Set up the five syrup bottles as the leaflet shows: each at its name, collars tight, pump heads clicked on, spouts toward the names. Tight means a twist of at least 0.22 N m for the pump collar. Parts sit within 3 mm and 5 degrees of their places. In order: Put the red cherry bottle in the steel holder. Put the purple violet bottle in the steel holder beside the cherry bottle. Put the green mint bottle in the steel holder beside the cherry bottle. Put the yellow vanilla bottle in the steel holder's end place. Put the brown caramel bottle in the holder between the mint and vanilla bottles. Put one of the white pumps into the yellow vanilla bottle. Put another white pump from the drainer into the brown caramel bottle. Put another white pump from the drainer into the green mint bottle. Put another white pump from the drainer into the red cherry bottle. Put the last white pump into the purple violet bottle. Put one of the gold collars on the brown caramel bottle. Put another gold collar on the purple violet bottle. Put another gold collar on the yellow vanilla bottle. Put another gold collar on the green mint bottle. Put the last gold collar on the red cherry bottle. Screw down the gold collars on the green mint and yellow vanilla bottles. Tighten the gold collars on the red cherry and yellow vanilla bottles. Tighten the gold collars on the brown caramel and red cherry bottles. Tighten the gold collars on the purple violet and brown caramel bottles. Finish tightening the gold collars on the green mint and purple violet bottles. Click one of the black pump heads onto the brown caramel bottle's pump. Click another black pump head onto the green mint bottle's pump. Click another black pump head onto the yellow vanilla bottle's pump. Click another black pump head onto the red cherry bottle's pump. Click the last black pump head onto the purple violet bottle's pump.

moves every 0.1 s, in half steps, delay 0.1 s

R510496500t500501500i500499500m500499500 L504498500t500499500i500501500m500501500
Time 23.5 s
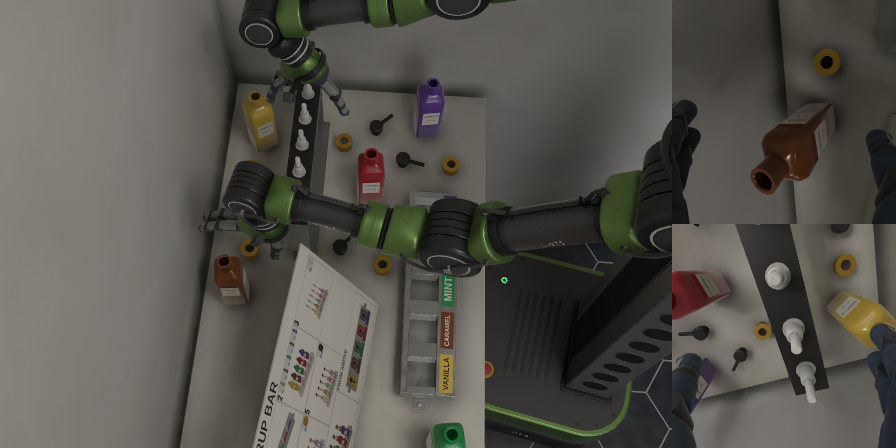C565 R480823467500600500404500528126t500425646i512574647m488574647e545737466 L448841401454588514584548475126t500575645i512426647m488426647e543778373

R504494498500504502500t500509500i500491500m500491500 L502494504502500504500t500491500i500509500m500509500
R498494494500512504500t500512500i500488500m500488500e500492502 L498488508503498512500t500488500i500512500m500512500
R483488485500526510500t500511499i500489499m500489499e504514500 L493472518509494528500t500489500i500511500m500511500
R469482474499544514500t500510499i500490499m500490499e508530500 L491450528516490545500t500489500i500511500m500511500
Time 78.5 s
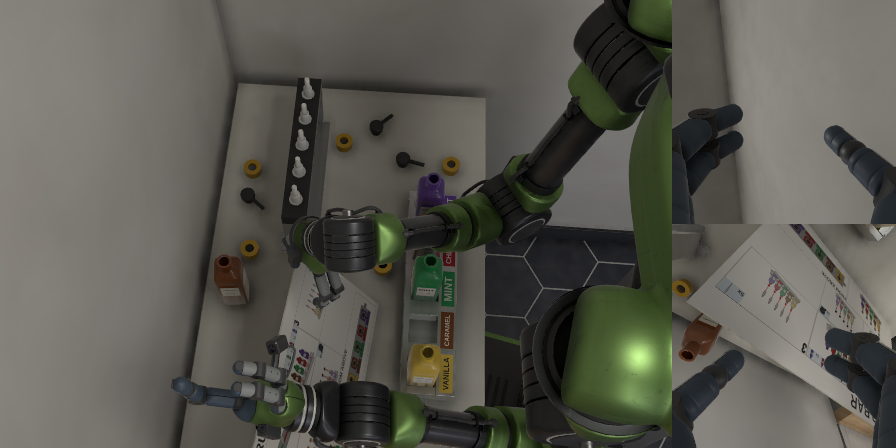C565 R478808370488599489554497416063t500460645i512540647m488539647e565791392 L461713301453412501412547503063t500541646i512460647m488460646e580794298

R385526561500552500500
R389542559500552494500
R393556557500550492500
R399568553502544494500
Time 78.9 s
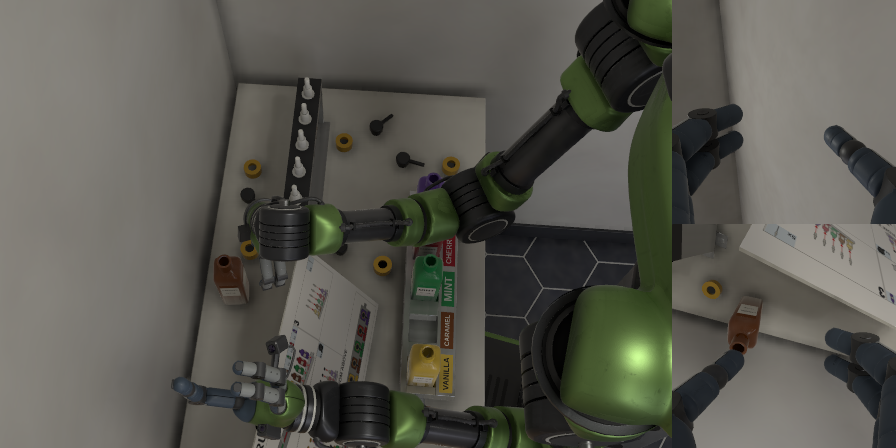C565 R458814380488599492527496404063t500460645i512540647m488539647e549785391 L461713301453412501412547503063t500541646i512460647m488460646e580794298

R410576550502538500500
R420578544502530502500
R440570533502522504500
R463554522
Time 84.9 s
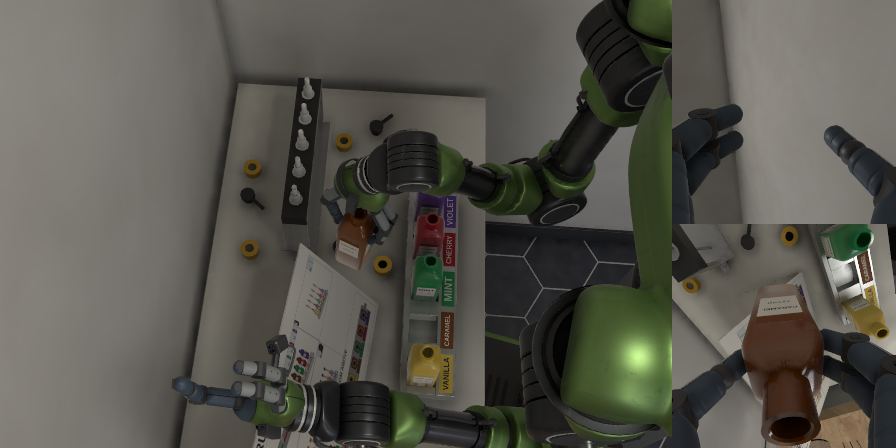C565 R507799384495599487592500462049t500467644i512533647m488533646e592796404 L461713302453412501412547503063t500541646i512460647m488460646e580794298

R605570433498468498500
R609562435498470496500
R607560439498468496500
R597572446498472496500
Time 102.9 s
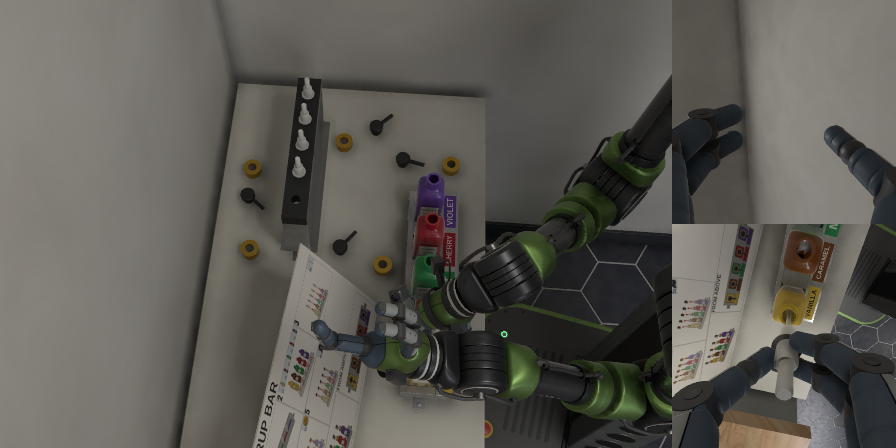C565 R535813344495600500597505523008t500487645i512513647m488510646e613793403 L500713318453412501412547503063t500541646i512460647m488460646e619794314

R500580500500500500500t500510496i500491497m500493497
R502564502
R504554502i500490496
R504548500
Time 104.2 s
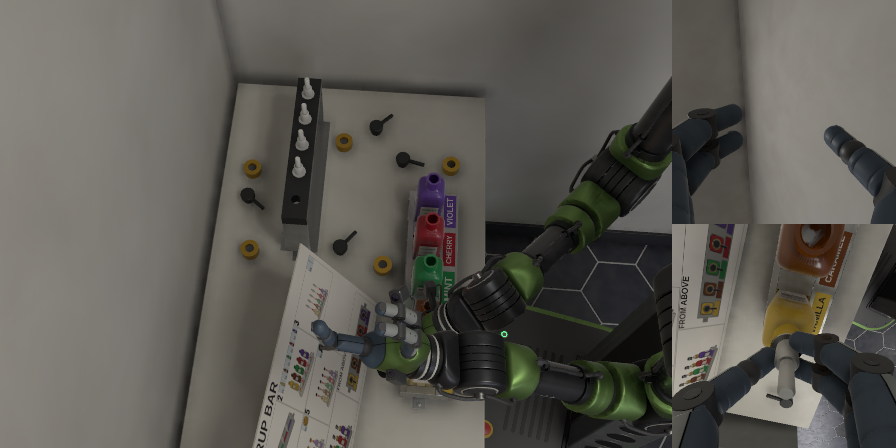C565 R535835344495600500597505523008t500487645i512513647m488510646e616794407 L500713318453412501412547503063t500541646i512460647m488460646e619794314

Rt500498500i500502500m500502500
R502500500t500497500i500503500m500504500
Rt500496500i500504500m500505500
Rt500494500i500506500m500508500
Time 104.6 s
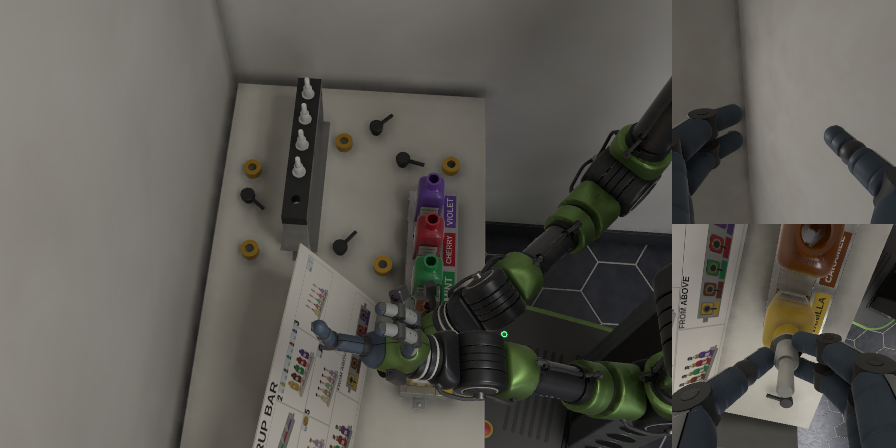C565 R535835344495600500597505523013t500484645i512515647m488513646e616794407 L500713318453412501412547503063t500541646i512460647m488460646e619794314

hold
Ri500503500
hold
R502496502
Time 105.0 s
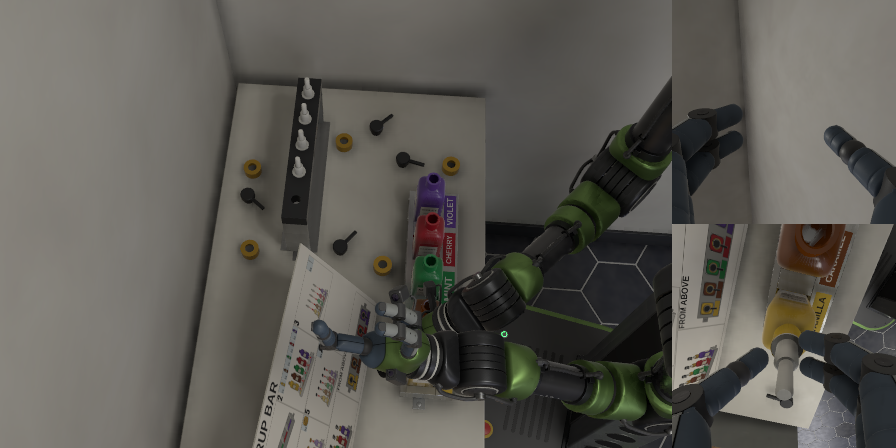C565 R535835344495600500597505523025t500479645i512520647m488520646e616794407 L500713318453412501412547503063t500541646i512460647m488460646e619794314

R502484502
R502468502
R502436502
R502410504
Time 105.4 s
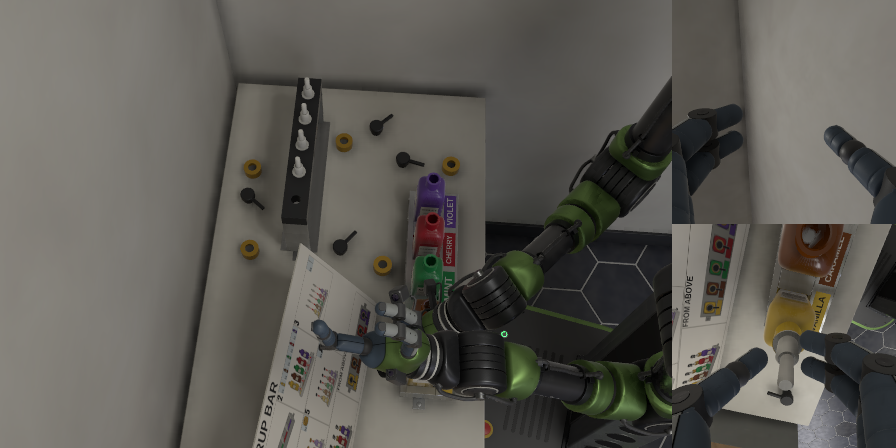C565 R534830344495600500597505523025t500478645i512521647m488520646e616794406 L500713318453412501412547503063t500541646i512460647m488460646e619794314

R493392516500504498500
R482394535500508498500
R463416564500518498500
R448444590502524498500
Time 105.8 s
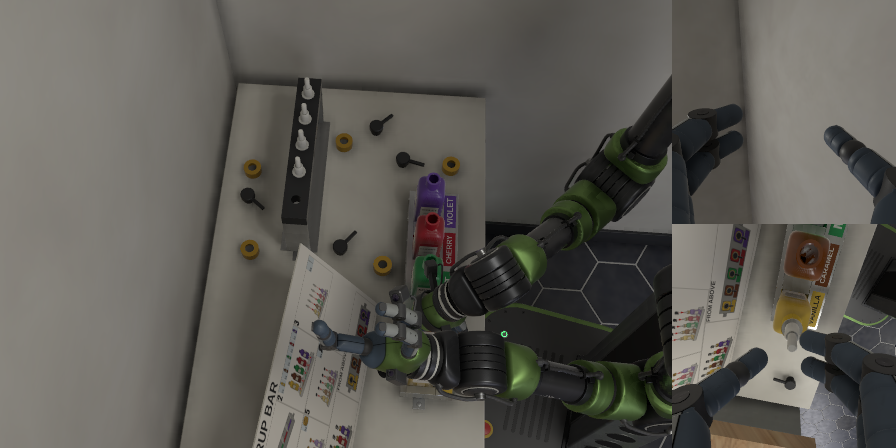C565 R532813348496600499598504519025t500478645i512521647m488520646e611793404 L500713318453412501412547503063t500541646i512460647m488460646e619794314

R437472609502530498500
R431490617502532498500
R428500623500534496500
R428502623500534498500
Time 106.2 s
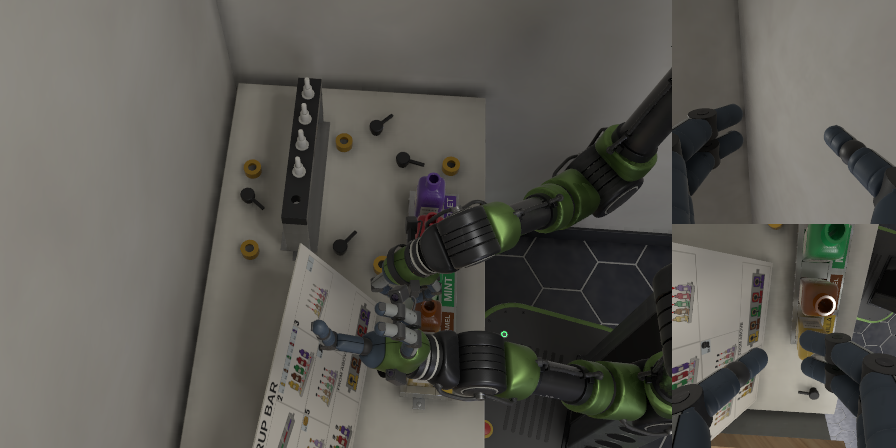C565 R520810367498600501600502501025t500478645i512521647m488520646e606792406 L500713318453412501412547503063t500541646i512460647m488460646e619794314

R428500623500532498500
R428502623500530498500
R426502623500528496500
R426504623500528496500
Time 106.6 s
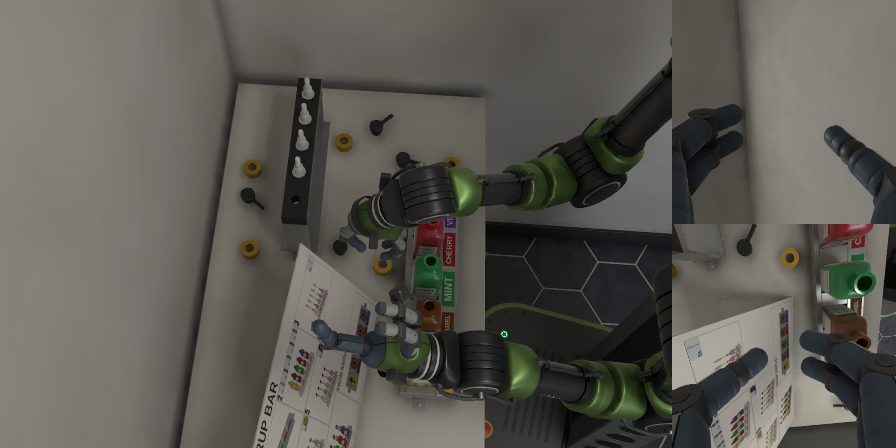C565 R507811388500600500598500482025t500478645i512521647m488520646e600790410 L501713318453412501412547503063t500541646i512460647m488460646e619794314

R426506623500526496500
R426510623500524496500
R426512621500522498500
R426516621500520498500
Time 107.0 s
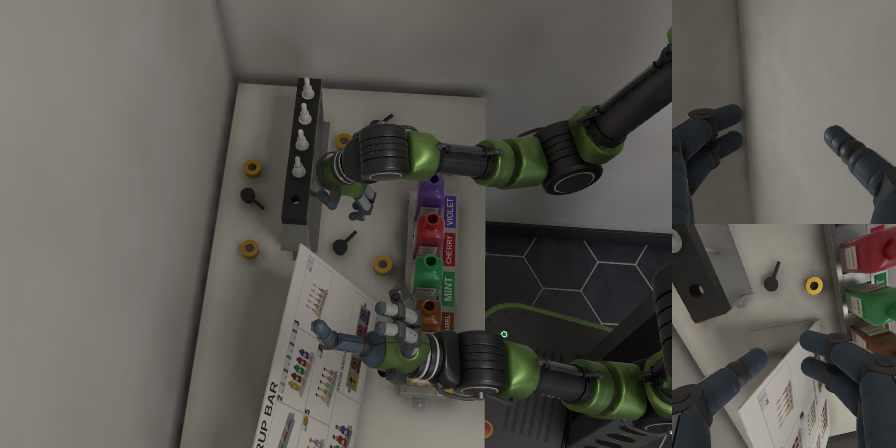C565 R494812408503600499595497468025t500478645i512521647m488520646e590786415 L500713318453412501412547503063t500541646i512460647m488460646e619794314

R427522619498520498500
R427526617498518498500
R429530609500518498500
R435530599500516500500
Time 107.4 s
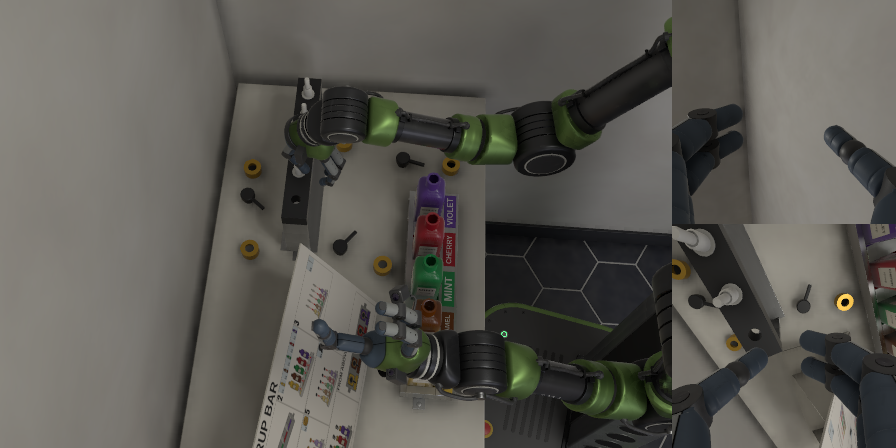C565 R482817428505600498591494458025t500478645i512521647m488520646e579780421 L500713318453412501412547503063t500541646i512460647m488460646e619794314

R453528574500512502500
R470522549500508502500
R487514523
hold
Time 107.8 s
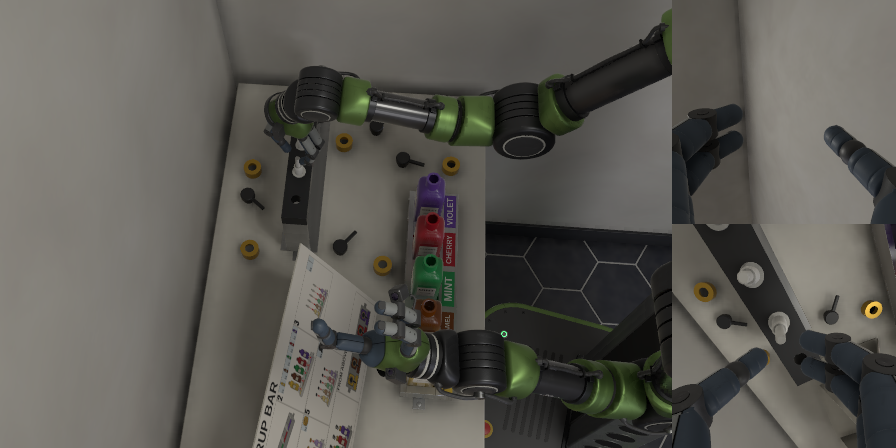C565 R475821438505600497588494453025t500478645i512521647m488520646e573776425 L500713318453412501412547503063t500541646i512460647m488460646e619794314

hold
hold
hold
hold
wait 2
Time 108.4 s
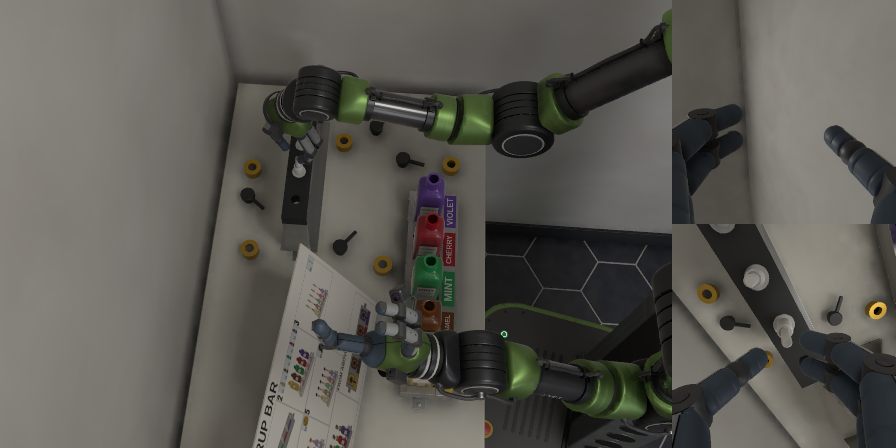C565 R474821438505600497588495453025t500478645i512521647m488520646e573776425 L500713318453412501412547503063t500541646i512460647m488460646e619794314

R502498498
hold
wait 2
R502508498
R504520498500502500500
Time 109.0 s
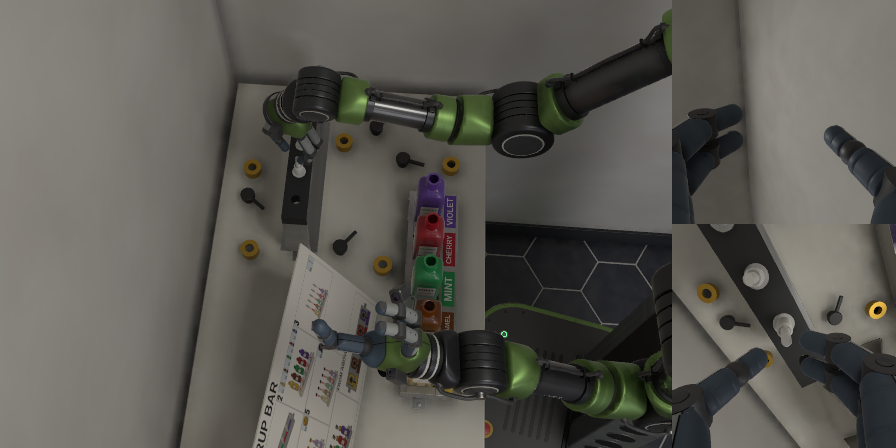C565 R474821438505600497588495453025t500478645i512521647m488520646e573776425 L501713318453412501412547503063t500541646i512460647m488460646e619794314

R504538498
R504552500
R502562500
R502564500
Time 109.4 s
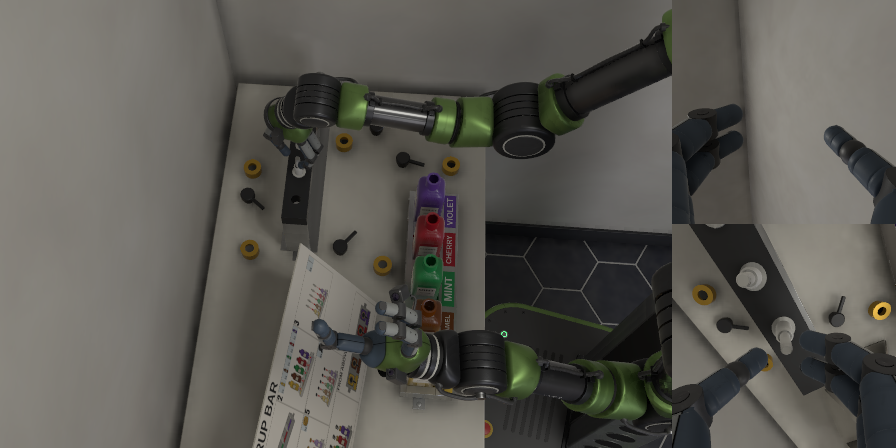C565 R475828438505600497588494452025t500478645i512521647m488520646e574777425 L501713318453412501412547503063t500541646i512460647m488460646e619794314

R502554500
R502538500
R504522500
hold
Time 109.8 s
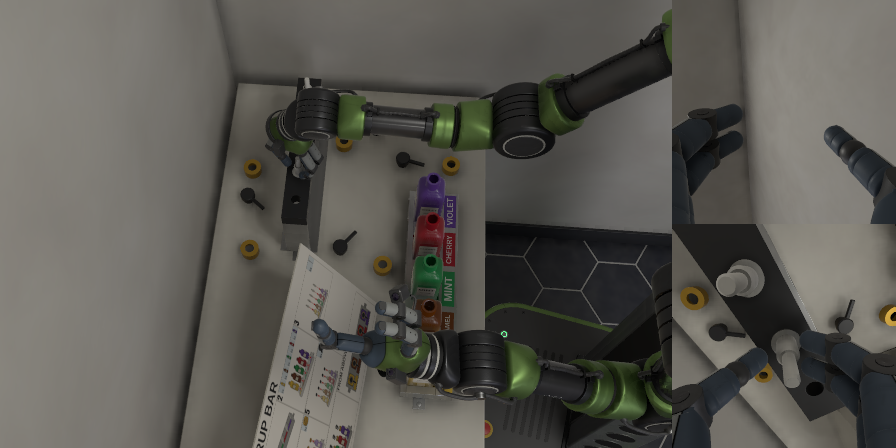C565 R474837438505600497588494452025t500478645i512521647m488520646e574777425 L500713318453412501412547503063t500541646i512460647m488460646e619794314

R504502500
hold
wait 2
Rt500503500i500495499m500496500
Rt500504500i500494499
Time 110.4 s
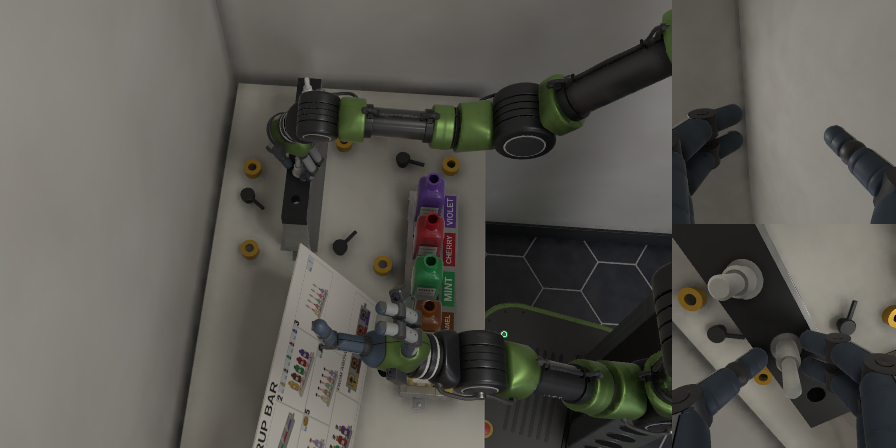C565 R475838438505600497588495452025t500478645i512520647m488520646e574777425 L501713318453412501412547503063t500541646i512460647m488460646e619794314

Rt500504500i500495500m500496500
Rt500504500i500496500m500496500
Rt500504500i500496500m500496500
Rt500504500i500495500m500496500
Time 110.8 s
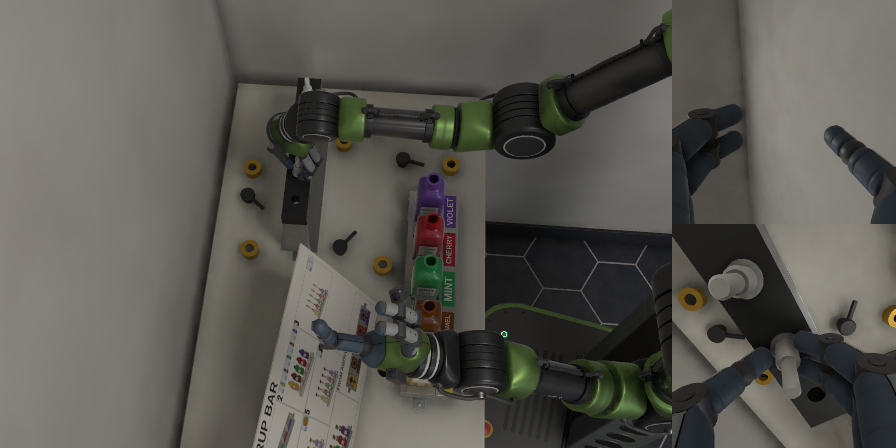C565 R475838438505600497588495452014t500484645i512515646m488515646e574777425 L501713318453412501412547503063t500541646i512460647m488460646e619794314

Rt500504500i500495500m500496500
Rt500499500i500501500m500495500
hold
Rt500501500i500498499m500500499
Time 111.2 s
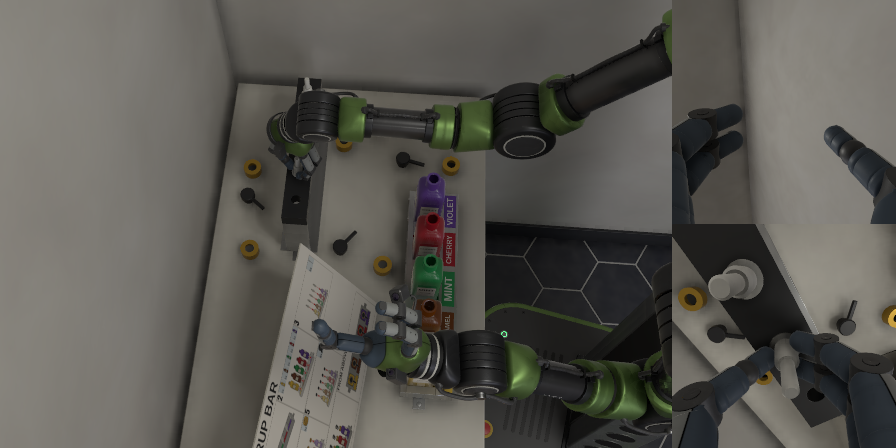C565 R475838438505600497588495452011t500485646i512514647m488511647e574777425 L501713318453412501412547503063t500541646i512460647m488460646e619794314

Rt500506498i500494498m500498498
Rt500508498i500493498m500496498
R502496500t500508497i500493498m500495498
R502484500i500493498
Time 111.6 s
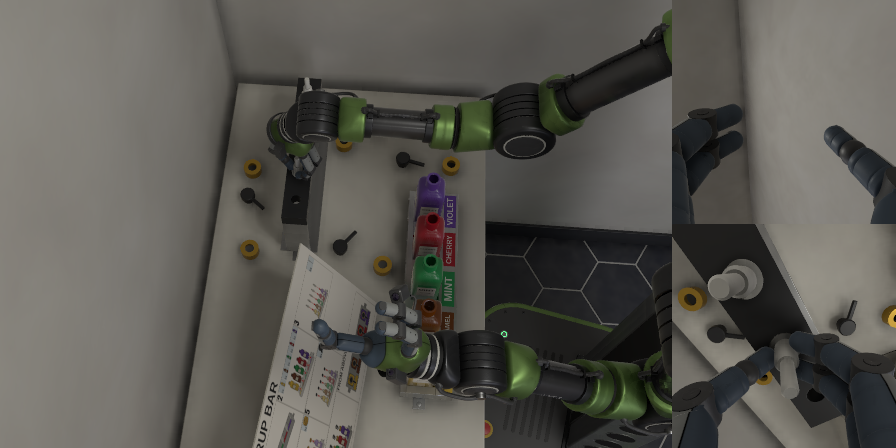C565 R475838438505600497588495452008t500486645i512513647m488511646e574777425 L500713318453412501412547503063t500541646i512460647m488460646e619794314

R502466500m500495498
R502436500i500492497
R502406500t500507497m500494498
R502378500
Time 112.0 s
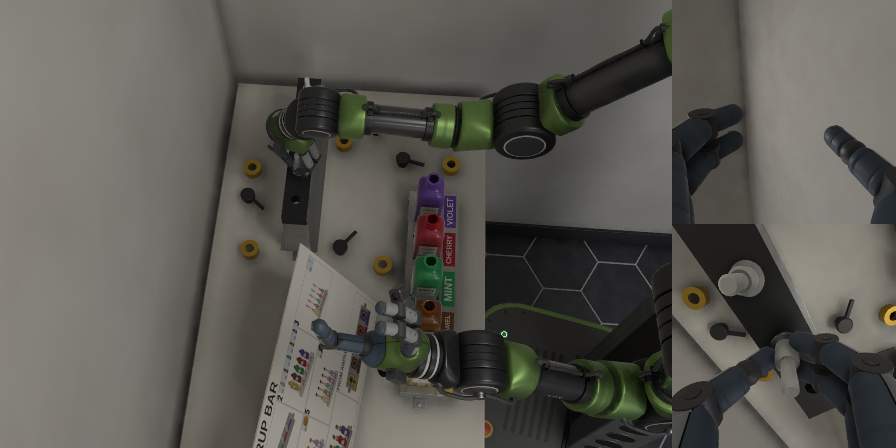C565 R475831438505600497588495452008t500487645i512512647m488510646e574777425 L501713318453412501412547503063t500541646i512460647m488460646e619794314

R502364500t500509497i500491497
R502356500t500510496i500490496m500493498
R504358498
R506368496
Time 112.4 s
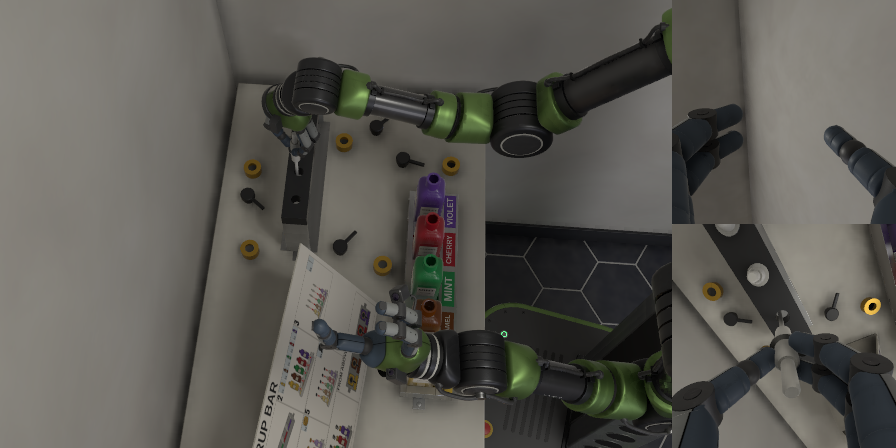C565 R474809438504600497588495452007t500487645i512512647m488510646e571774425 L501713318453412501412547503063t500541646i512460647m488460646e619794314

R513384487
R530408465500498498500
R551428438
R572452415500496498500
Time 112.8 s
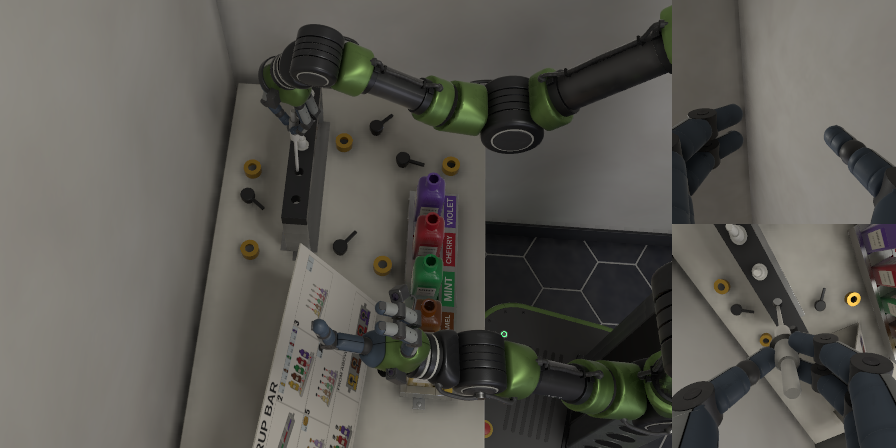C565 R477790435504600498588495452007t500487645i512512647m488510646e568772423 L500713318453412501412547503063t500541646i512460647m488460646e619794314

R587468400498498496500
R595484392498496496500
R597490390498496496500
R597496388498492496500
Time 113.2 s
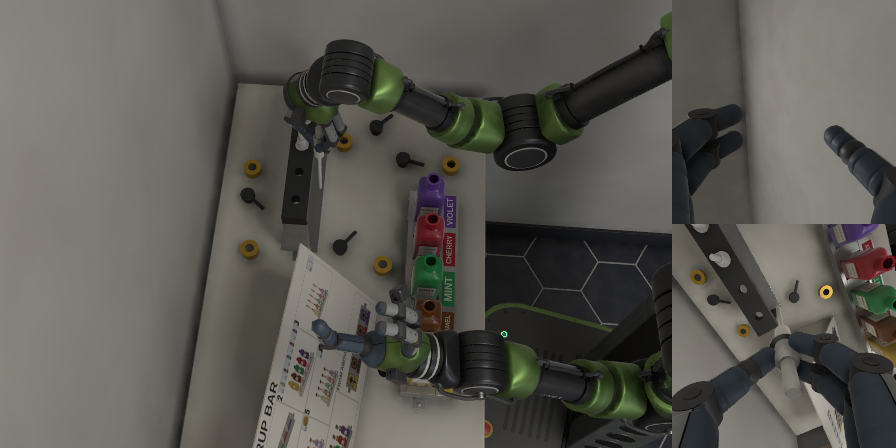C565 R491785418505600497589494454007t500487645i512512647m488510646e576778416 L501713318453412501412547503063t500541646i512460647m488460646e619794314

R595498390498486496500
R595500390498476498500
R597500390500468500500
R599500390500460500500
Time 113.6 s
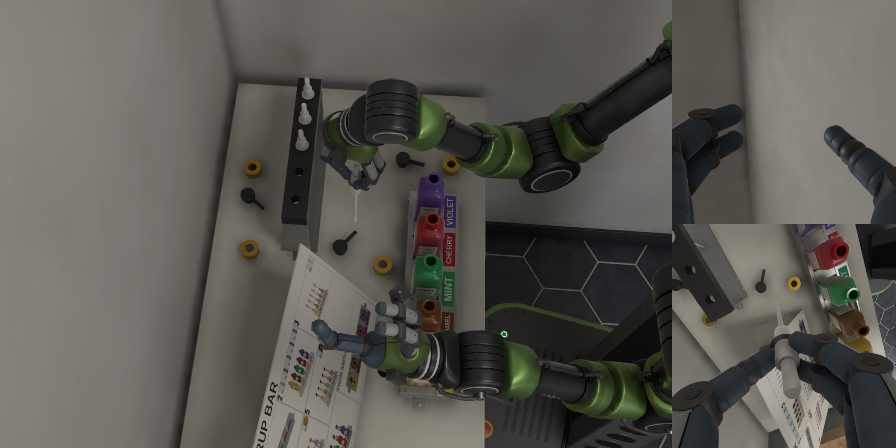C565 R506785400507600497592493463007t500487645i512512647m488510646e585783409 L500713318453412501412547503063t500541646i512460647m488460646e619794314

R599500390500456500500
R599500390500450500500
R597504392500450502500
R591510400500452502500
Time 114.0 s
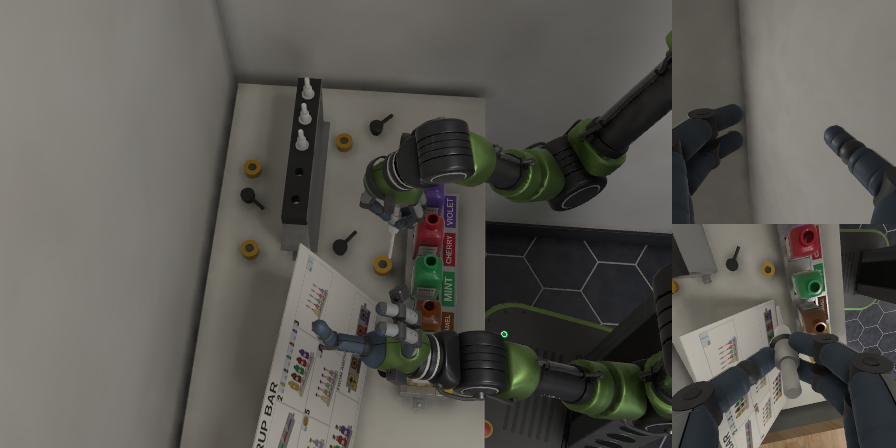C565 R523785381506600500599494488007t500487645i512512647m488510646e595787404 L501713318453412501412547503063t500541646i512460647m488460646e619794314

R580516412498460502500
R559522435498470500500
R538524460498482500500
R521520483
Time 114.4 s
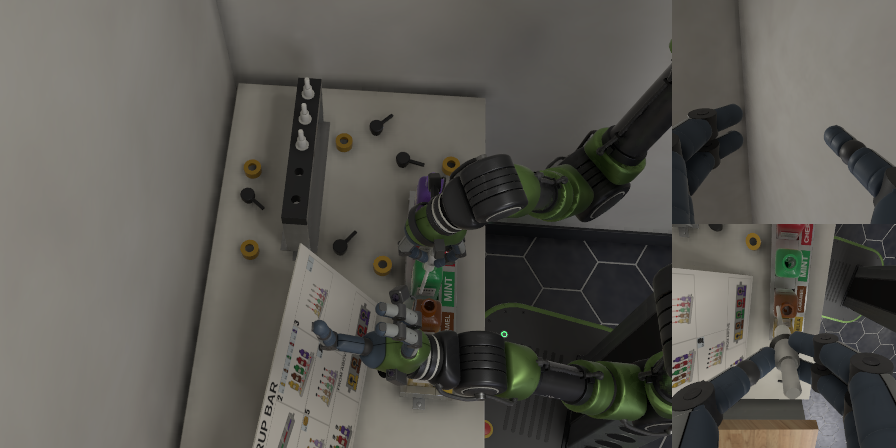C565 R535787367505600501599495510007t500487645i512512647m488510646e603790402 L501713318453412501412547503063t500541646i512460647m488460646e619794314

hold
hold
hold
hold
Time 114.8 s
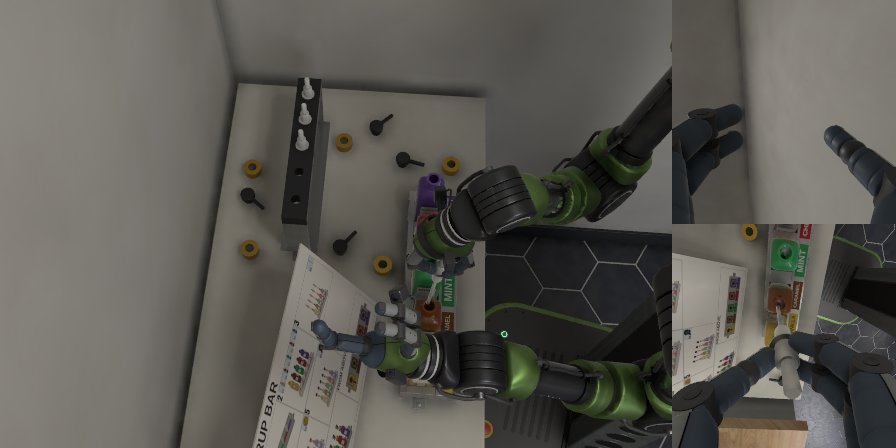C565 R536789365505600501599495512007t500487645i512512647m488510646e604791403 L500713318453412501412547503063t500541646i512460647m488460646e619794314

hold
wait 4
R508508504
R512518505
R512536505
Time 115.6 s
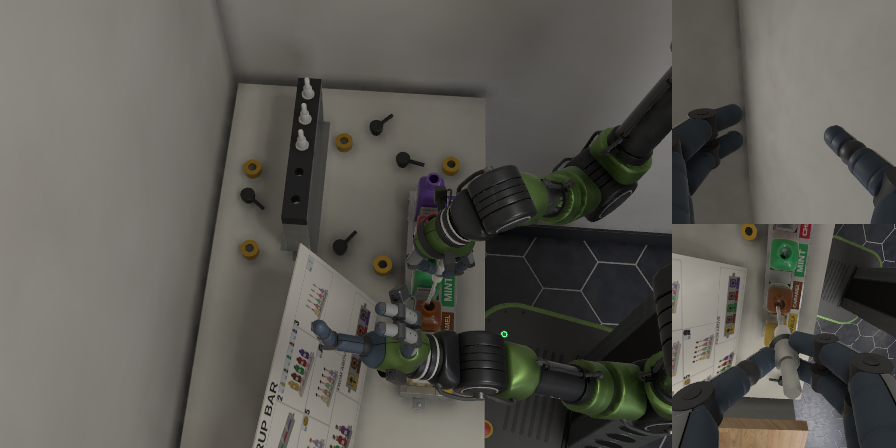C565 R537791366505600501599495512007t500487645i512512647m488510646e605791403 L500713318453412501412547503063t500541646i512460647m488460646e619794314

R508550502
R502572500
R500590500500500498500
R498602500
